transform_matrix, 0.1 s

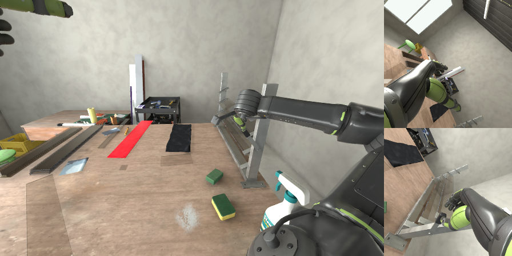R 304 -638 330, -8 -53 -84, 74 -60 31, 27, tips 15 25 124, 21 68 125, 4 66 125, -12 67 122, -27 73 110. L 382 -100 631, 43 -90 8, -90 -44 -2, 96, tips 15 12 123, 21 -106 124, 4 -106 125, -13 -107 122, -28 -104 102. Camera 82 -72 575, 61 -68 -41, -75 -66 0
right matrix: 0.665 0.742 -0.081 0.304 0.600 -0.596 -0.535 -0.638 -0.445 0.307 -0.841 0.330; gripper: 0.027; thumb: 0.015 0.025 0.124; index: 0.021 0.068 0.125; middle: 0.004 0.066 0.125; ring: -0.012 0.067 0.122; little: -0.027 0.073 0.110
left matrix: -0.057 -0.899 0.434 0.382 0.067 -0.438 -0.897 -0.100 0.996 -0.022 0.085 0.631; gripper: 0.096; thumb: 0.015 0.012 0.123; index: 0.021 -0.106 0.124; middle: 0.004 -0.106 0.125; ring: -0.013 -0.107 0.122; little: -0.028 -0.104 0.102

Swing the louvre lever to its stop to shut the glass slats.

right matrix: 0.665 0.742 -0.082 0.295 0.599 -0.596 -0.534 -0.646 -0.445 0.307 -0.841 0.313; gripper: 0.020; thumb: 0.015 0.027 0.124; index: 0.021 0.064 0.125; middle: 0.004 0.061 0.125; ring: -0.012 0.061 0.122; little: -0.027 0.069 0.110
left matrix: -0.057 -0.899 0.435 0.381 0.068 -0.438 -0.896 -0.100 0.996 -0.022 0.086 0.632
